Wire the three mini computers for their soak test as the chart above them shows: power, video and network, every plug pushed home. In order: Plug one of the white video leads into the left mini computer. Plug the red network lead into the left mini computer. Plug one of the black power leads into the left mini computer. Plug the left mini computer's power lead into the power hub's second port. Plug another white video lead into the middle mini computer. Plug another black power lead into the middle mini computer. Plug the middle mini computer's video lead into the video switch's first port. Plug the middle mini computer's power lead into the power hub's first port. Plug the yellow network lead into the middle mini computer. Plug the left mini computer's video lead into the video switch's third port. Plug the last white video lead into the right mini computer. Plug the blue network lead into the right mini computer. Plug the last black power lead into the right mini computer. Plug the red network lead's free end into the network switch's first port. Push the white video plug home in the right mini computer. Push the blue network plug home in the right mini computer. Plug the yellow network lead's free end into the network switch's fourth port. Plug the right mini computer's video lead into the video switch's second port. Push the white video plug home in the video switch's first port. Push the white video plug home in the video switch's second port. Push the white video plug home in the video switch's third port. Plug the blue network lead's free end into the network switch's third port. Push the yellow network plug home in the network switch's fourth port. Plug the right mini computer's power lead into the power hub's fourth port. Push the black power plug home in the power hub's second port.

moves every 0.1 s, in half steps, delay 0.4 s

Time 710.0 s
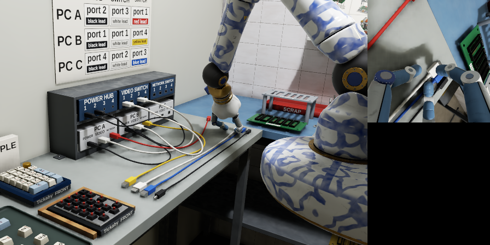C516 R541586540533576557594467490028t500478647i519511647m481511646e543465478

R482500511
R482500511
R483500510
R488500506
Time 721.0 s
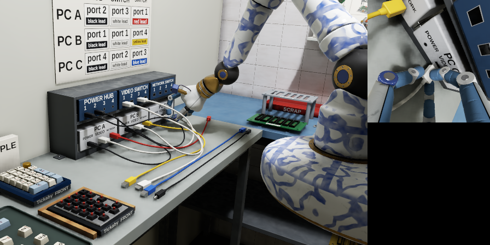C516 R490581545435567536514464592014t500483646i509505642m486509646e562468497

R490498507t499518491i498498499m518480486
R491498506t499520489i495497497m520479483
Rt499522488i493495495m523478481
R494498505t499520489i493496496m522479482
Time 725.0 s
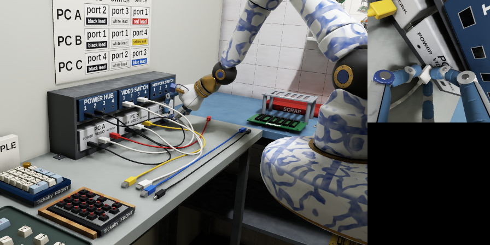C516 R488580547435566537516463592020t500477646i511505642m482508646e561469498

R518510486516500525500t500500501i505504503m499502501
R510506493511500516500i505504503
Ri504504503
Ri503503502m500501501
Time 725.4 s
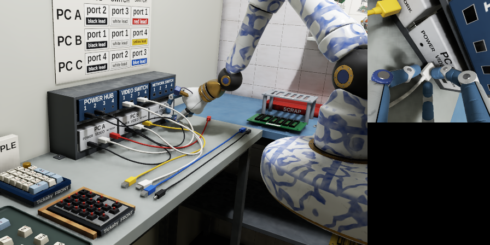C516 R491581545427555541519459589023t500477646i513506642m481509645e561472501

Ri502502501
R500502500i502501500
R498506499
R496510499t500504500i497498500m504498500
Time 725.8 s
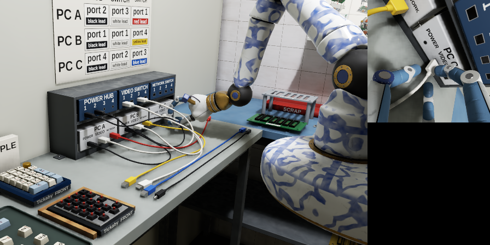C516 R493582544423545544523455586029t500477647i519511646m480511646e561476504

Rt500505500m505497500
Rt500505500m505497500
Rt500505500i496498500m505497500
Rt500505500i496498500m505497500
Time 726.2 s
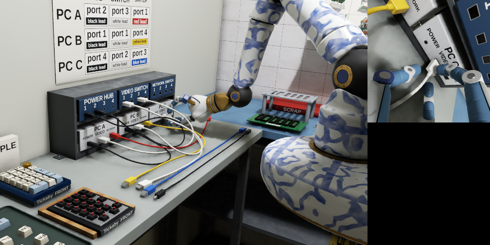C516 R492583544423545544523455586030t500477647i520512646m480511647e560477504

Rt500505500i496498500m505497500
Rt500505500i496497500m505497500
Rt500505500i496497500m505497500
Rt500505500i496497500m505497500
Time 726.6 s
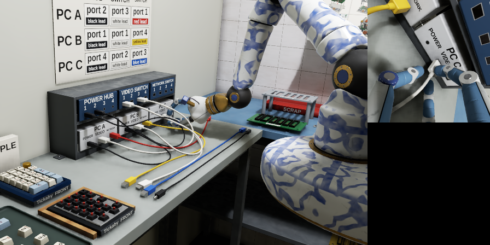C516 R492583544423545544523455586019t500483647i516509647m485508647e560477504

Rt500501500i495497500m502499499
Ri495498500
Rt500503499i498499499m505497498
Rt500507497i495497497m509495496
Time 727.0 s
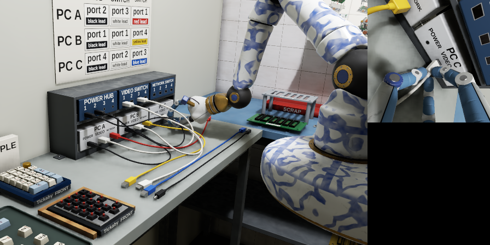C516 R492583544423545544523455586008t500488647i512506647m490506648e560477504

hold
Rt500507497i495497497m509495495
R496496502t500507497m510494495
R493494502t500508496i494497496
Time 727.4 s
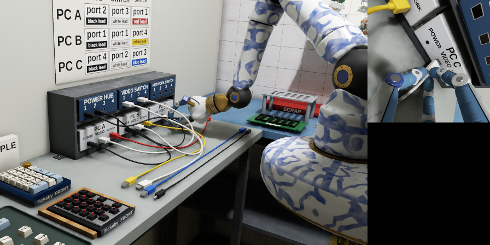C516 R492583544423545544523455586006t500488648i509505647m491505648e560477504

R489494504m511494494
R489496504
R489496504
hold
